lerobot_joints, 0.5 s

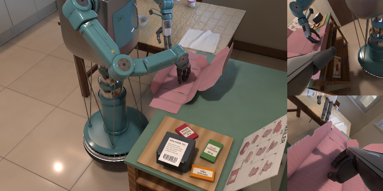R joints 54 17 -71 82 63 -61 -27, 438 8 820, -1 -12 -99, 13 98 -12, 22, tips 15 28 125, 21 66 126, 4 65 125. L joints -29 55 -2 140 48 -64 -15, 226 264 841, -13 16 -98, -59 78 21, 42, tips 56 -92 68, 27 -144 97, 5 -153 102. Torso joints 344. Base. Camera 832 -1138 1780, -36 66 -66, 89 46 -2
{"right_j1.pos": 53.6, "right_j2.pos": 16.7, "right_j3.pos": -70.8, "right_j4.pos": 82.3, "right_j5.pos": 63.0, "right_j6.pos": -61.0, "right_j7.pos": -27.1, "right_grip.pos": 23, "right_thumb_x.pos": 14.8, "right_thumb_y.pos": 28.1, "right_thumb_z.pos": 124.6, "right_index_x.pos": 21.0, "right_index_y.pos": 65.5, "right_index_z.pos": 126.0, "right_middle_x.pos": 4.3, "right_middle_y.pos": 65.0, "right_middle_z.pos": 125.4, "left_j1.pos": -29.4, "left_j2.pos": 54.6, "left_j3.pos": -2.0, "left_j4.pos": 139.5, "left_j5.pos": 47.5, "left_j6.pos": -64.5, "left_j7.pos": -15.4, "left_grip.pos": 44, "left_thumb_x.pos": 56.2, "left_thumb_y.pos": -91.6, "left_thumb_z.pos": 68.5, "left_index_x.pos": 27.0, "left_index_y.pos": -143.8, "left_index_z.pos": 96.8, "left_middle_x.pos": 4.8, "left_middle_y.pos": -153.0, "left_middle_z.pos": 101.9, "t1.pos": 343.6, "forward.pos": 0.0, "left.pos": 0.0, "turn_left.pos": 0.0}

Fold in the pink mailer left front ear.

{"right_j1.pos": 53.1, "right_j2.pos": 16.3, "right_j3.pos": -71.6, "right_j4.pos": 81.2, "right_j5.pos": 62.3, "right_j6.pos": -60.9, "right_j7.pos": -27.2, "right_grip.pos": 31, "right_thumb_x.pos": 14.9, "right_thumb_y.pos": 28.1, "right_thumb_z.pos": 124.6, "right_index_x.pos": 22.1, "right_index_y.pos": 80.6, "right_index_z.pos": 127.7, "right_middle_x.pos": 4.3, "right_middle_y.pos": 64.9, "right_middle_z.pos": 125.4, "left_j1.pos": -2.5, "left_j2.pos": 53.5, "left_j3.pos": -15.0, "left_j4.pos": 132.5, "left_j5.pos": 52.6, "left_j6.pos": -82.2, "left_j7.pos": -16.5, "left_grip.pos": 43, "left_thumb_x.pos": 57.3, "left_thumb_y.pos": -91.6, "left_thumb_z.pos": 68.5, "left_index_x.pos": 26.9, "left_index_y.pos": -143.8, "left_index_z.pos": 96.9, "left_middle_x.pos": 4.7, "left_middle_y.pos": -153.1, "left_middle_z.pos": 101.9, "t1.pos": 343.0, "forward.pos": -0.1, "left.pos": 0.0, "turn_left.pos": 0.0}
